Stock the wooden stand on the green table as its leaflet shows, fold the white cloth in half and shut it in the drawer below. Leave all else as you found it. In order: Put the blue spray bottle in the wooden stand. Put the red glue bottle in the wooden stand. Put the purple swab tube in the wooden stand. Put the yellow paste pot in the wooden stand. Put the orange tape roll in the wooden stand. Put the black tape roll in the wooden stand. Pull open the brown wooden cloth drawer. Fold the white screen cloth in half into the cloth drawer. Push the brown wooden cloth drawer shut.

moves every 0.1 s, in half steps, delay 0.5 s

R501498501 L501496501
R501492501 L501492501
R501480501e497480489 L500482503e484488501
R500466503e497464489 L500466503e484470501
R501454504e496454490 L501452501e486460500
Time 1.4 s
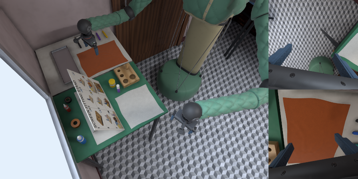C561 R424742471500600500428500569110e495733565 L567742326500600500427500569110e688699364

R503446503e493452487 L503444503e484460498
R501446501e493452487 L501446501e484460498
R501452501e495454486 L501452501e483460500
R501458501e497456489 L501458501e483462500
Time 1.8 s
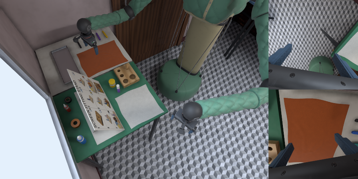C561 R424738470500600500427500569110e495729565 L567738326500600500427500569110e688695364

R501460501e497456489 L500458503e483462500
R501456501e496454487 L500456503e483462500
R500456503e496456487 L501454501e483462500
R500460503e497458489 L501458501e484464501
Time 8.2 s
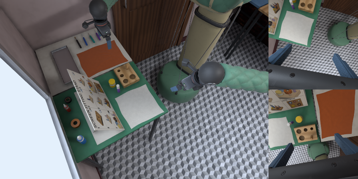C561 R458689437500600500449500586110e473681554 L558680358480591535586500551110e691662351

B525520489
B527522488
B528523488
B529523487
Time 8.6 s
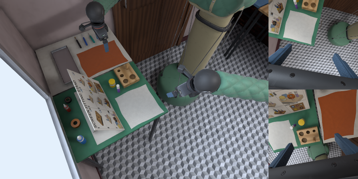C561 R454689431500600500452500588110e473681547 L552680349481591536588500548110e685662338

B530523487
B531525486
B532526485
B532526486
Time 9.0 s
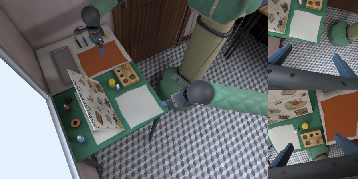C561 R449689423500600500455500589110e472681538 L544680337482591536589500545110e676662321

B532526486
B533526485
B532525486
B532525486
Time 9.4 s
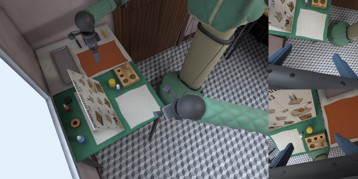C561 R443689414500600500459500591110e471681528 L534680324483591537591500541110e665662302

B532526485
B531525486
B531524486
B530523487
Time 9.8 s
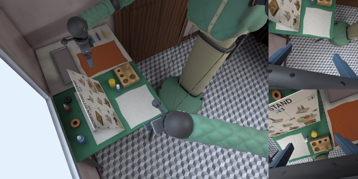C561 R436689404500600500463500593110e469681518 L523681310485591538593500537110e653662284

B529524487
B528523487
B526521488
B525520489
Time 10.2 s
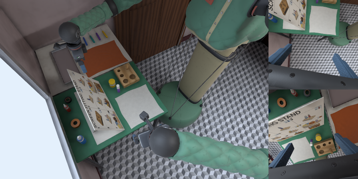C561 R429689396500600500467500594110e466681508 L511681298487591538594500533110e641662266

B522518490
B521517491
B520516491
B518514492
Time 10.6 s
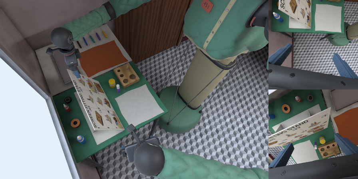C561 R422689389500600500471500596110e464681499 L501680288488591539596500529110e629662250

B516512493
B514511494
B511509495
B508507496
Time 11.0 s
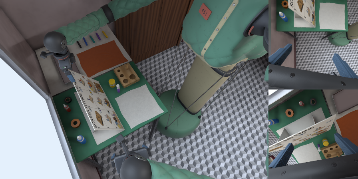C561 R417688383500600500474500596110e462681492 L493680280489591539596500526110e619662238

B506506497
B505504498
hold
hold
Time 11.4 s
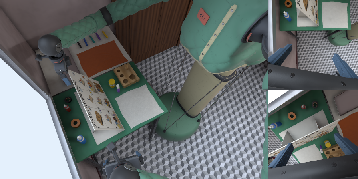C561 R413689379500600500476500597110e460681488 L487681275490591539597500525110e613662231

hold
hold
hold
hold
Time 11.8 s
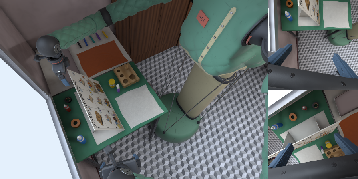C561 R412688378500600500476500597110e460681486 L485680273490591539597500524110e611662229

E496502
E481510
E462521
E453525
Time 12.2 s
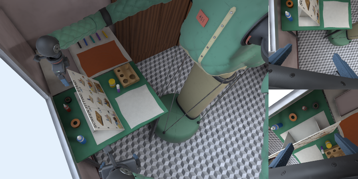C561 R412689379500600500476500597110e460681486 L485680274490591539597500524110e611662229

E462520
hold
hold
hold
hold
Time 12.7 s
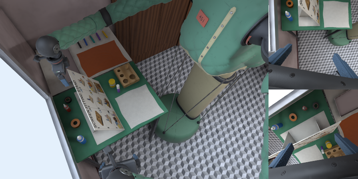C561 R412689378500600500476500597110e460681486 L485680273490591539597500524110e611662229

hold
hold
R505504485500502500460e488488484
R506514464500506500460e477476479
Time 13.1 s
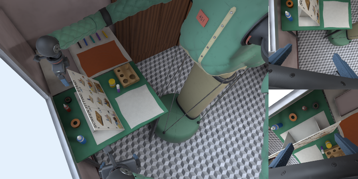C561 R412689379500600500476500597110e460681486 L485680274490591539597500524110e611662229

R510526445500508500460e467464469
R512534426500510500462e462454459
R513536414498514499500e459448448
R514538410498514499500e463452437
R514540410498514499500e478480420
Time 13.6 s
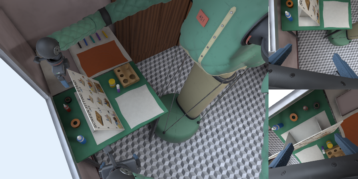C561 R413690374500600500478499598102e458678485 L485680274490591539597500524110e611662229

R515538408498514501500e495510407
R517540409498514501500e505524401
R514540410498514499500
R514540412498514499500
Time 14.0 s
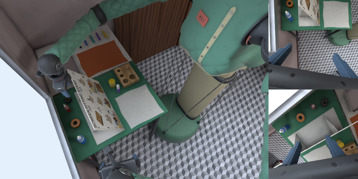C561 R415699356500600501487499599064e450668476 L485681273490591539597500524110e611662229

R514542412499514502500
R513548416499514502500
R512558424498514501500
R510568447498510501500
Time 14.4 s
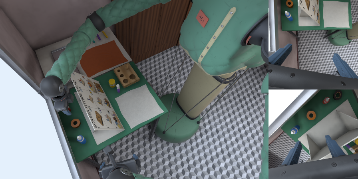C561 R418708336500600500498500600064e450671458 L485680273490591539597500524110e611662229

R508576465e520518446
R505562485
R501542498
R501520502
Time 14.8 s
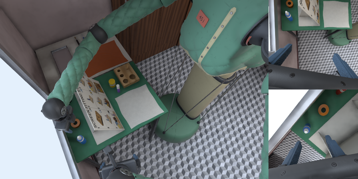C561 R420720317500600500509500600064e454676440 L485681273490591539597500524110e611662229

hold
hold
hold
hold
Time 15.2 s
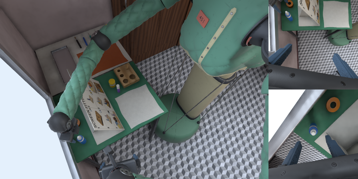C561 R421734312500600500511500599064e457680434 L485680273490591539597500524110e611662229

Re484472485
Re468448488
R499494504500500500500e464436487
Re467436486
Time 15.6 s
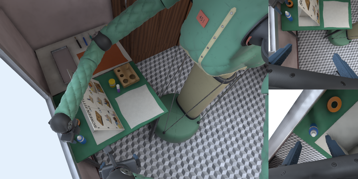C561 R421735312500600500511500599064e458680434 L485680273490591539597500524110e611662229

Re468436482
R501496502e473438479
Re477442479
Re478438475
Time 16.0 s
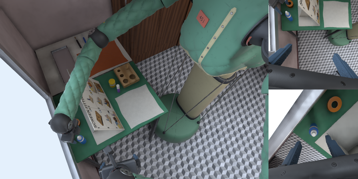C561 R421735312500600500511500599064e452671435 L485680273490591539597500524110e611662229

Re481438471
Re484438468
Re487440467
Re491444462
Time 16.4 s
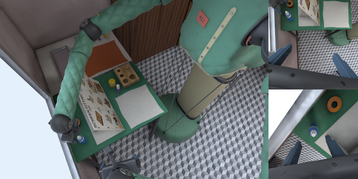C561 R421735312500600500511500599064e445657435 L485680273490591539597500524110e611662229

Re493444460
Re496444457
Re499446456
Re502454459
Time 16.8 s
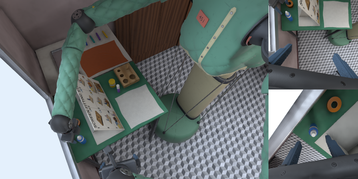C561 R421735312500600500511500599064e440642433 L485681273490591539597500524110e611662229

hold
hold
hold
R499500504
